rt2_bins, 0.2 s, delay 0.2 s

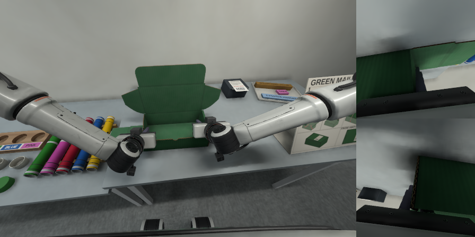R 520 -126 34, 78 3 -62, -5 100 -1, 20. L 491 137 20, 79 2 -61, -3 100 -1, 3. Base. Camera 145 -3 468, 68 -2 -73, -3 -100 0

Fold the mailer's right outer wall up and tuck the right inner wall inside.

0 128 128 117 128 128 128 226 128 128 128 128 128 128 254 128 128 128
